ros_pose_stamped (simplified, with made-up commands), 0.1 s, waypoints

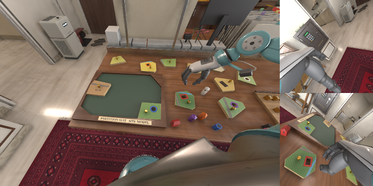R 403 -376 88, -3 1 -100, 64 77 -1, 23, tips 15 28 124, 24 66 125, 7 66 125. L 95 539 309, 0 0 -100, -78 -63 0, 96, tips 15 12 123, 21 -106 124, 4 -106 125. Base. Head -22 54. Camera 207 -27 435, 54 -22 -81, -37 -93 0
right_pose: {position: {x: 0.4027, y: -0.3761, z: 0.0884}, orientation: {x: -0.340, y: -0.940, z: 0.001, w: 0.014}}
right_gripper: {position: 0.0234}
right_thumb: {thumb_x: 0.0150, thumb_y: 0.0276, thumb_z: 0.1241}
right_index: {index_x: 0.0237, index_y: 0.0662, index_z: 0.1251}
right_middle: {middle_x: 0.0066, middle_y: 0.0658, middle_z: 0.1252}
left_pose: {position: {x: 0.0947, y: 0.5391, z: 0.3093}, orientation: {x: -0.902, y: 0.432, z: 0.000, w: 0.001}}
left_gripper: {position: 0.0960}
left_thumb: {thumb_x: 0.0152, thumb_y: 0.0120, thumb_z: 0.1231}
left_index: {index_x: 0.0212, index_y: -0.1057, index_z: 0.1242}
left_middle: {middle_x: 0.0041, middle_y: -0.1062, middle_z: 0.1253}
base: {forward: 0.0000, left: 0.0000, turn_left: 0.000}
head: {pan: -0.383, tilt: 0.951}

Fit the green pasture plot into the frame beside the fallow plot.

right_pose: {position: {x: 0.4079, y: -0.4513, z: 0.0877}, orientation: {x: -0.484, y: -0.875, z: 0.002, w: 0.011}}
right_gripper: {position: 0.0245}
right_thumb: {thumb_x: 0.0149, thumb_y: 0.0269, thumb_z: 0.1249}
right_index: {index_x: 0.0237, index_y: 0.0663, index_z: 0.1249}
right_middle: {middle_x: 0.0068, middle_y: 0.0659, middle_z: 0.1246}
left_pose: {position: {x: 0.0948, y: 0.5391, z: 0.3095}, orientation: {x: -0.901, y: 0.434, z: 0.000, w: 0.002}}
base: {forward: -0.0002, left: -0.0003, turn_left: 0.000}
head: {pan: -0.394, tilt: 0.940}
